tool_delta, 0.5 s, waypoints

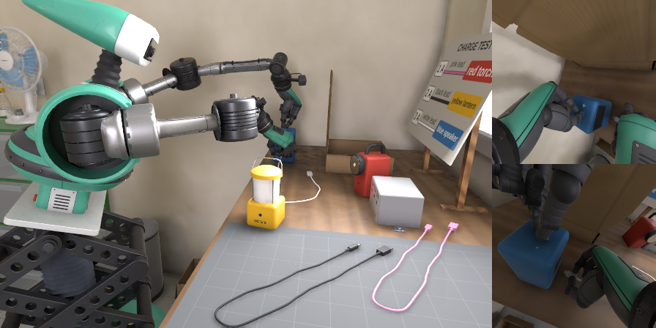R 127 321 1118, 5 95 32, 97 3 -24, 1, tips 20 34 107, 18 56 108, 6 45 63, -10 44 56, -23 42 50. L 141 215 1189, -26 96 5, -75 -18 -64, 0, tips 15 -37 124, 16 -55 125, 6 -44 75, -10 -41 66, -22 -39 60. Base. Camera 351, 0 29 96, 100 1 0

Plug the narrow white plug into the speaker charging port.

R507501504501501496499t499513493i502489493m500501500r500500499l500500500 L502499513498499500501t500500499i499491502m499500499r500500500l500500500 B500500500
